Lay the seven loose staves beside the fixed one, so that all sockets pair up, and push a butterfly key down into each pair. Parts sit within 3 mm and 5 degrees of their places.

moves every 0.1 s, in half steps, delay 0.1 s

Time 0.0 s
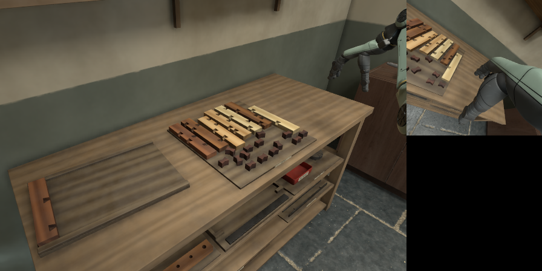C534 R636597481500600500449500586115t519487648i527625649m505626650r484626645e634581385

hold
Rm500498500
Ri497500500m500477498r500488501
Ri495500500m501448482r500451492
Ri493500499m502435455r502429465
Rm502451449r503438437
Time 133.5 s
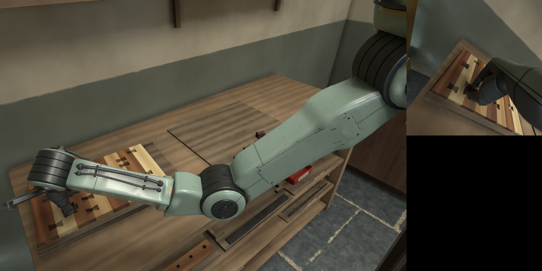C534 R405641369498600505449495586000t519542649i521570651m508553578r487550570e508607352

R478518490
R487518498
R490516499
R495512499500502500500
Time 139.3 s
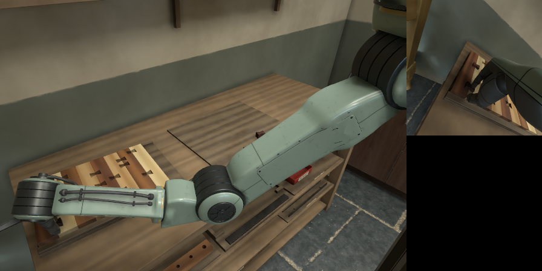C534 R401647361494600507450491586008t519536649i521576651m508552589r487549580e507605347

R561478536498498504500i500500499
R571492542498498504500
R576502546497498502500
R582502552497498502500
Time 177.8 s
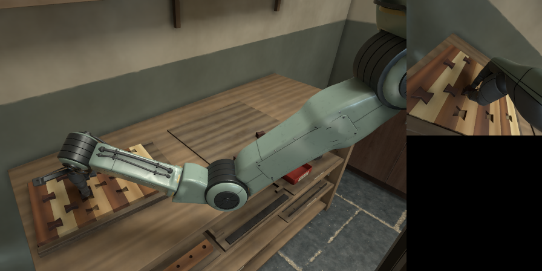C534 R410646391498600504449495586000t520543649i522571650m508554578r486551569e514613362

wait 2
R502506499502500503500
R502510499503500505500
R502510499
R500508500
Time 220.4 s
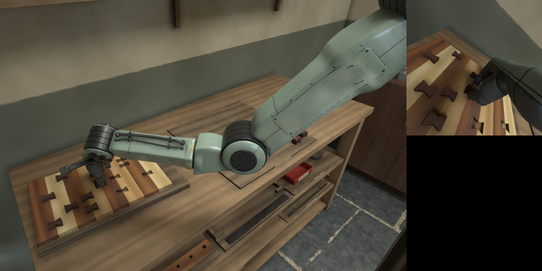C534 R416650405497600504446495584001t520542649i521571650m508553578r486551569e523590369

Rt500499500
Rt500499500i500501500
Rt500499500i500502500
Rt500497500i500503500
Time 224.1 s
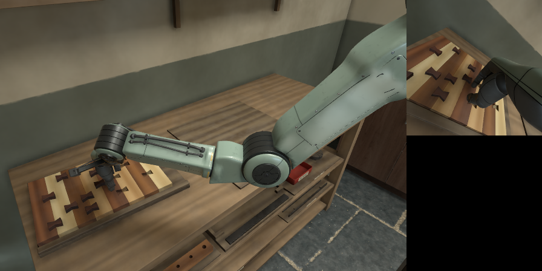C534 R428644395497600504447495584009t519537649i521577651m508553590r487548579e534593361

hold
hold
hold
hold
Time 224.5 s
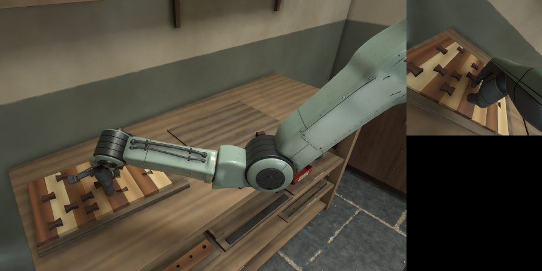C534 R427645392497600504445495584009t519537649i521576651m508553590r487548579e536593358

hold
hold
hold
hold
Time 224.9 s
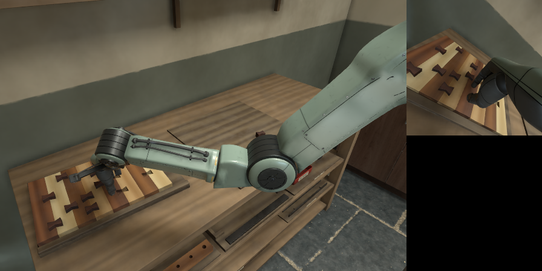C534 R428644392497600504446495584009t519537649i521576651m508553590r487548579e536593358

hold
R527482507 B500500500
R553470520498500501500
R577474529498498504500
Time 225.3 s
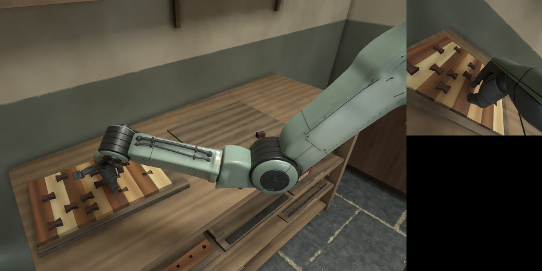C534 R432642393497600504446495584009t519537649i521576651m508553590r487548579e538594358

R595482535
R608486538498500501500
R613482542498500501500
R619482544497498502500
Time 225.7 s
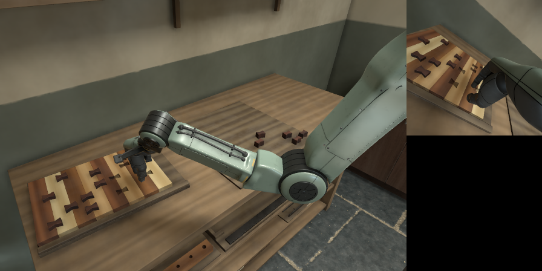C534 R453637401494600502445495583009t519537649i521576651m508553590r487548579e556604360

R619484544497498502500
R619484544498500501500
R619482544498500501500
R619482544498498501500
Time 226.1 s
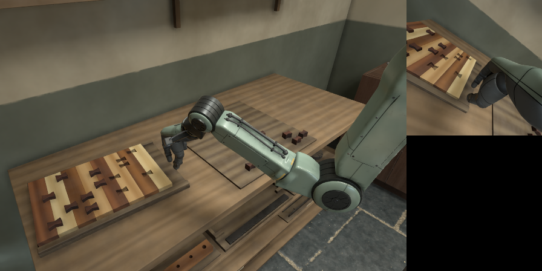C534 R479633411492600501444495583009t519537649i521576651m508553590r487548579e576610359

R618482542499498503500
R617484540499500503500
R612484541498500501500
R604484539498498501500
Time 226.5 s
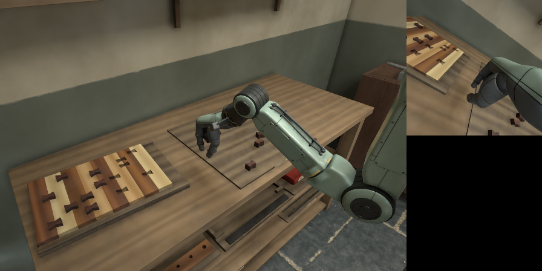C534 R505629420489599499443494582009t519537649i521576651m508553590r487548579e593612353

R595486535498498501500
R591486532498500501500
R589486533498500501500
R585488531
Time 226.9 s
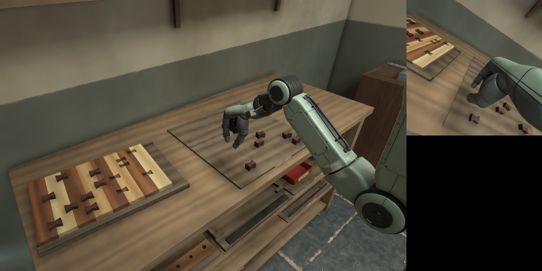C534 R526626427486599497443494582009t519537649i521576651m508553590r487548579e600612346

R580488529500500500500
R569490527498500501500
R553494520
R528496512
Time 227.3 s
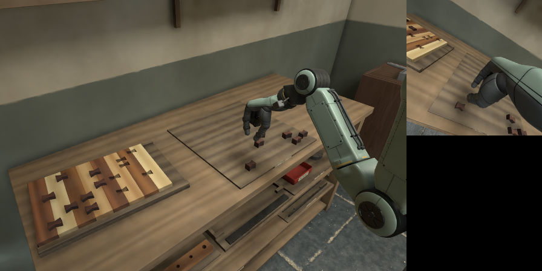C534 R543623433485599496442494582009t519537649i521576651m508553590r487548579e599612343

hold
R500500500
hold
R500502500
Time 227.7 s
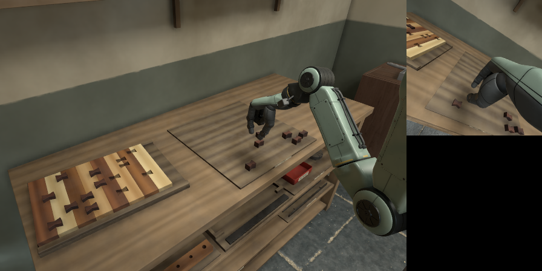C534 R545623434485599496442495582009t519537649i521576651m508553590r487548579e598612344

R500510500e499512503
R500526500e499528503
R500540500e500538500
R500550500e502540496
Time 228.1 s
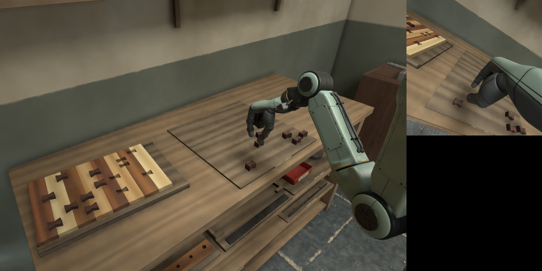C534 R545627434486599496442495582009t519537649i521576651m508553590r487548579e598615344

R500550500e501540495
R500542500e500540500
R500540500e500540500
R500540500e500540500
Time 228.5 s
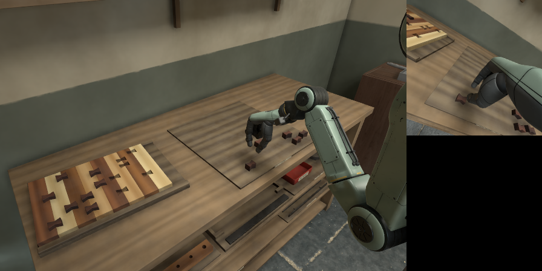C534 R545638434486599496442495582009t519537649i521576651m508553590r487548579e598624343

R500540500e500540500
R500540500e500540500
R500532500e499540505
R500516500e498532508
